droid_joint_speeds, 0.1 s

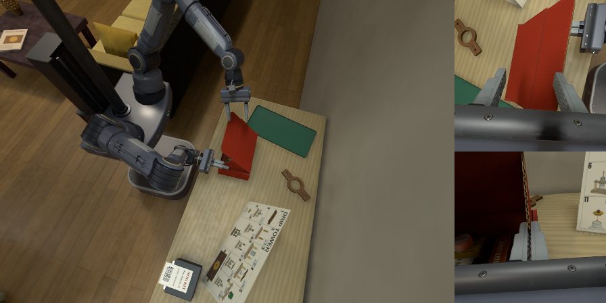R joints 15 73 12 120 -9 -96 146, 540 -141 107, 100 1 -9, 1 -100 0, 2. L joints -14 31 5 90 3 41 106, 543 13 294, 26 -48 -84, -96 -11 -24, 62. Torso joints 566. Base. Camera 590 -475 1027, -6 40 -91, 97 24 4

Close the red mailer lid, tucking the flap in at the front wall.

[0.00, 0.00, 0.00, 0.01, 0.00, -0.02, 0.00, 1.00, -0.03, 0.34, 0.00, -0.03, -0.07, -0.09, -0.14, 0.44, 0.000, 0.000, 0.000, 0.00]
